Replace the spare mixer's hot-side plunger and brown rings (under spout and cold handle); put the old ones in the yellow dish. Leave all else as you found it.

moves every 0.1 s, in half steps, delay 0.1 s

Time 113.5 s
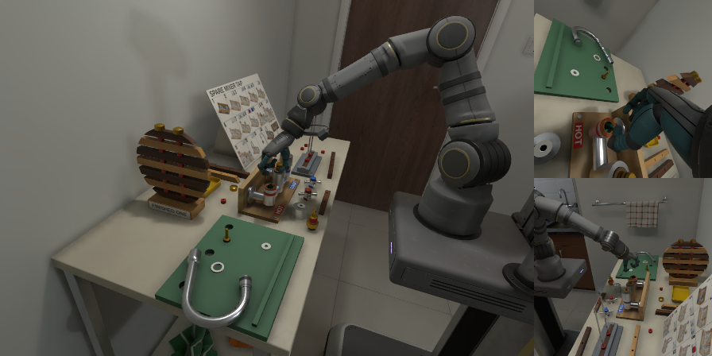C529 R513593426501600501411501455014t514521590i514558591m505536562e602506427

R492514506t501502500i500498501m500500501
Rt501504500
Rt500502500i500498500
Rt500506498i501492497m500500498
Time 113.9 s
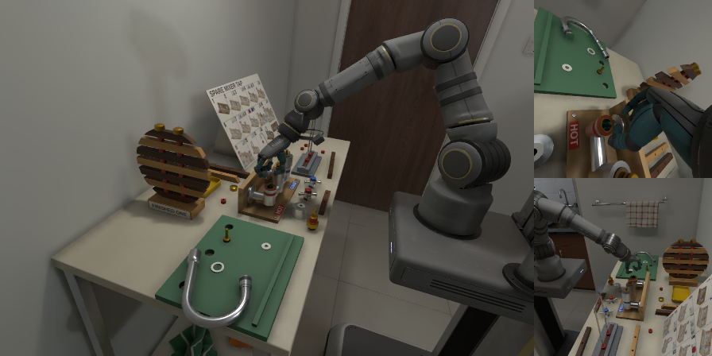C529 R512595427500600501409501459011t514523590i515555592m505536563e600507428

Rt500501500i500499500m500501500
Ri500502500m500501500
R500502500t500500501i499502501m500500501
R501520499497500500500i500498500
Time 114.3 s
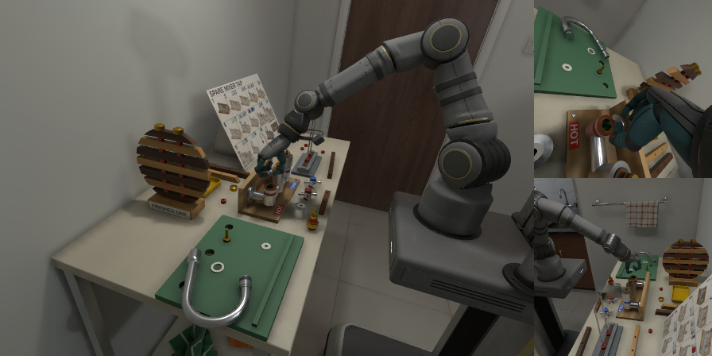C529 R512595427500600501409501459009t514524590i515554591m505537562e600507428

R504538498t500505498i501493498m500500498
R504544498t500502500i500499500m500499500
R503536500t500501500m500500501
R501524499m500500501
